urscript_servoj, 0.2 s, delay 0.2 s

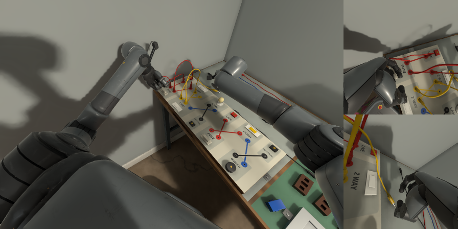R joints 75 17 -73 61 43 -54 44, 744 60 856, 12 -9 -99, 91 41 7, 10, tips 18 28 108, 26 65 109, 6 44 75, -13 40 67. L joints 13 44 4 115 61 -98 103, 559 281 902, 9 -79 -60, -37 -59 72, 9, tips 17 -28 108, 26 -65 109, 6 -43 75, -13 -40 67. Torso joints 581. Base. Head 28 52. Camera 131 15 1332, 53 30 -79, 47 -88 -2
servoj([1.3027, 0.2930, -1.2791, 1.0604, 0.7484, -0.9475, 0.7729]) # right
rq_move(229) # right
set_thumb([0.018, 0.028, 0.108]) # right
set_index([0.026, 0.065, 0.109]) # right
set_middle([0.006, 0.044, 0.075]) # right
set_ring([-0.013, 0.040, 0.067]) # right
servoj([0.2196, 0.7731, 0.0637, 2.0051, 1.0711, -1.7091, 1.7898]) # left
rq_move(230) # left
set_thumb([0.017, -0.028, 0.108]) # left
set_index([0.026, -0.065, 0.109]) # left
set_middle([0.006, -0.043, 0.075]) # left
set_ring([-0.013, -0.040, 0.067]) # left
set_torso([0.581])
set_base([0.000, 0.000, 0.0000])
set_head([0.4897, 0.9079])

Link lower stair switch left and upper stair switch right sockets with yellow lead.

servoj([1.3247, 0.1841, -1.4064, 0.9757, 0.5044, -1.0476, 0.9306]) # right
rq_move(227) # right
set_thumb([0.017, 0.028, 0.108]) # right
set_index([0.026, 0.065, 0.108]) # right
set_ring([-0.013, 0.040, 0.066]) # right
rq_move(231) # left
set_index([0.025, -0.065, 0.109]) # left
set_ring([-0.013, -0.040, 0.066]) # left
set_base([0.000, 0.000, 0.0001])
